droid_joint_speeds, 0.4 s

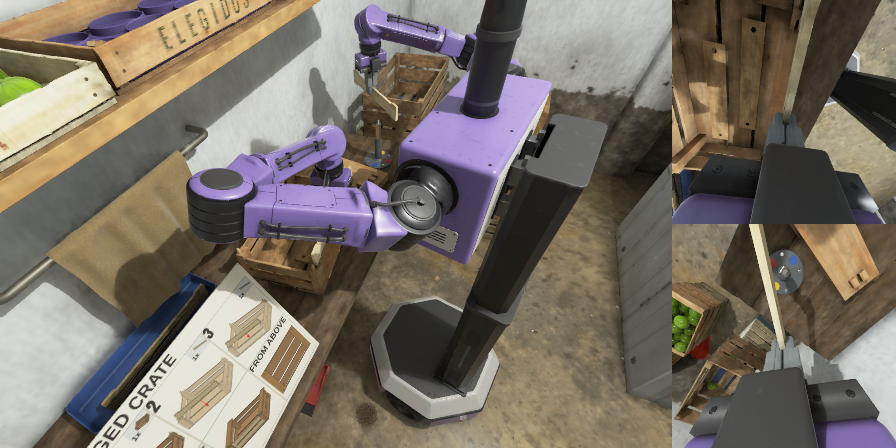R joints 77 64 118 98 -42 -137 -64, 508 -348 1082, -1 0 -100, 53 85 0, 6. L joints 118 46 61 137 -59 -81 36, 334 116 994, 1 -4 -100, -95 -31 0, 6. Torso joints 800. Base. Camera -93 597 1628, 45 -50 -74, -80 -59 -10

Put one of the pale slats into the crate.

[0.00, 0.00, 0.00, 0.00, 0.00, 0.00, 0.00, 1.00, -0.03, 0.00, -0.05, 0.00, -0.07, 0.03, -0.01, 1.00, 0.000, 0.000, 0.000, 0.000]
